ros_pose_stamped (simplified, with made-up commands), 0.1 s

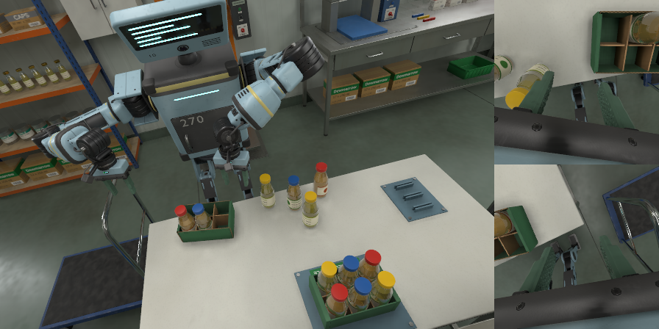R 345 -324 239, 10 -1 -100, -20 -98 -1, 60. L 394 73 205, 9 -3 -100, -39 -92 0, 60. Base. Camera 1046 101 878, -73 2 -68, 17 97 -15
right_pose: {position: {x: 0.3449, y: -0.3238, z: 0.2385}, orientation: {x: -0.994, y: 0.101, z: -0.048, w: 0.001}}
right_gripper: {position: 0.0602}
left_pose: {position: {x: 0.3938, y: 0.0733, z: 0.2049}, orientation: {x: 0.979, y: -0.196, z: 0.047, w: 0.007}}
left_gripper: {position: 0.0600}
base: {forward: 0.0000, left: 0.0000, turn_left: 0.000}

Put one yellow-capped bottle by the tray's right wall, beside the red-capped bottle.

right_pose: {position: {x: 0.3451, y: -0.3238, z: 0.2383}, orientation: {x: -0.994, y: 0.101, z: -0.048, w: 0.000}}
left_pose: {position: {x: 0.3795, y: 0.1229, z: 0.2060}, orientation: {x: 0.987, y: -0.153, z: 0.044, w: 0.003}}
left_gripper: {position: 0.0650}
base: {forward: 0.0001, left: 0.0002, turn_left: 0.000}
